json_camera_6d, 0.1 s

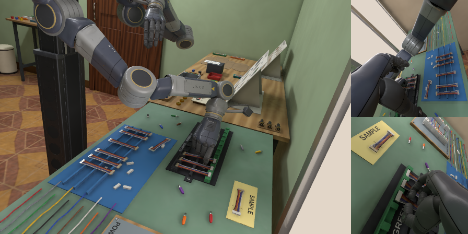R 103 143 822, -13 90 43, -34 36 -87, 3, tips 18 35 106, 19 59 108, 7 45 63, -10 43 56, -22 42 51. L -101 -268 910, -11 98 19, -9 -20 98, 96, tips 15 12 123, 21 -106 124, 4 -106 125, -13 -107 122, -28 -104 102. Base. Camera 490, 12 -89 -44
{"right": {"position": [0.103, 0.143, 0.822], "rotation": [0.930, 0.258, -0.262, -0.344, 0.364, -0.865], "gripper": 0.003, "thumb": [0.018, 0.035, 0.106], "index": [0.019, 0.059, 0.108], "middle": [0.007, 0.045, 0.063], "ring": [-0.010, 0.043, 0.056], "little": [-0.022, 0.042, 0.051]}, "left": {"position": [-0.101, -0.268, 0.910], "rotation": [-0.990, -0.087, -0.109, -0.090, -0.202, 0.975], "gripper": 0.096, "thumb": [0.015, 0.012, 0.123], "index": [0.021, -0.106, 0.124], "middle": [0.004, -0.106, 0.125], "ring": [-0.013, -0.107, 0.122], "little": [-0.028, -0.104, 0.102]}, "base": [0.000, 0.000, 0.000]}

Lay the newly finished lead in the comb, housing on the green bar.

{"right": {"position": [0.101, 0.145, 0.822], "rotation": [0.930, 0.258, -0.262, -0.344, 0.364, -0.866], "gripper": 0.000, "thumb": [0.019, 0.043, 0.102], "index": [0.020, 0.049, 0.102], "middle": [0.007, 0.044, 0.063], "ring": [-0.010, 0.043, 0.056], "little": [-0.021, 0.042, 0.051]}, "left": {"position": [-0.101, -0.268, 0.910], "rotation": [-0.990, -0.087, -0.109, -0.090, -0.203, 0.975], "gripper": 0.096, "thumb": [0.015, 0.012, 0.123], "index": [0.021, -0.106, 0.124], "middle": [0.004, -0.106, 0.125], "ring": [-0.013, -0.107, 0.122], "little": [-0.028, -0.104, 0.102]}, "base": [0.000, 0.000, 0.000]}
